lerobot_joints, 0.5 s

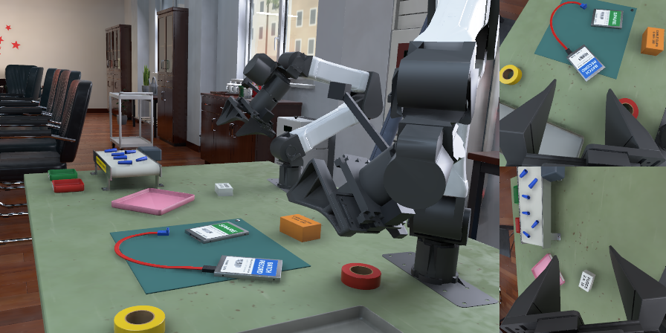R joints 3 -64 142 68 108 -111, 214 -383 154, 55 -27 -79, -82 -38 -43, 75. L joints -44 -6 124 75 45 55, 286 317 146, 38 -62 -69, -92 -34 -20, 75. Camera 567 893 309, -30 -93 -19, -95 30 4
{"right_j1.pos": 3.0, "right_j2.pos": -63.5, "right_j3.pos": 141.8, "right_j4.pos": 67.8, "right_j5.pos": 107.6, "right_j6.pos": -110.6, "right_grip.pos": 100, "left_j1.pos": -44.4, "left_j2.pos": -6.1, "left_j3.pos": 124.3, "left_j4.pos": 75.0, "left_j5.pos": 44.9, "left_j6.pos": 55.1, "left_grip.pos": 100}

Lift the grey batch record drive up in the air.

{"right_j1.pos": 3.0, "right_j2.pos": -63.5, "right_j3.pos": 141.8, "right_j4.pos": 67.8, "right_j5.pos": 107.6, "right_j6.pos": -110.6, "right_grip.pos": 100, "left_j1.pos": -27.7, "left_j2.pos": -7.8, "left_j3.pos": 120.3, "left_j4.pos": 66.7, "left_j5.pos": 56.1, "left_j6.pos": 36.6, "left_grip.pos": 100}
